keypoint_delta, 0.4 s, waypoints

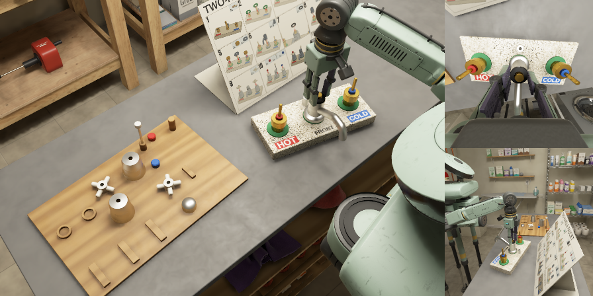R 223 822 781, 0 100 0, 90 0 44, 33. Base. Camera 943, -1 80 60, 100 1 0

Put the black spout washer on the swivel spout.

R500504500505501503496501499 B500500500
